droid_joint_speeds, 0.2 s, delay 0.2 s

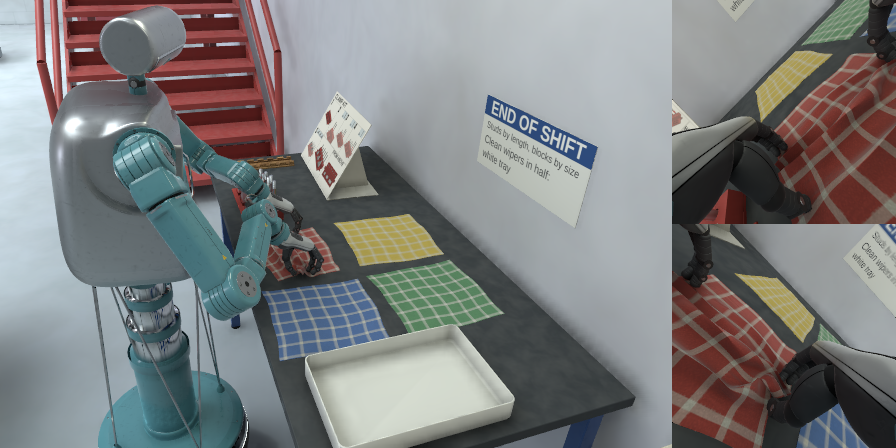R joints 32 32 -64 120 3 -86 67, 402 -107 14, 1 -1 -100, 100 3 1, 32, tips 16 30 122, 20 72 124, 4 80 124. L joints 33 32 -65 120 3 -88 70, 403 111 15, 1 1 -100, -100 -2 -1, 69, tips 15 -5 124, 21 -89 126, 4 -89 125. Torso joints 337. Base. Camera 105 -1269 834, 28 83 -49, 95 -31 2

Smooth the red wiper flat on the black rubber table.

[0.00, 0.00, 0.00, -0.01, 0.00, 0.01, 0.00, 0.72, -0.006, -0.017, 0.009, -0.001, 0.003, 0.008, 0.000, -0.007, 0.004, 0.00, 0.00, 0.00, 0.00, 0.00, 0.00, 0.00, 0.40, -0.001, 0.016, 0.001, 0.000, 0.000, 0.000, 0.000, 0.005, 0.000, 0.000, 0.000, 0.000, 0.00]
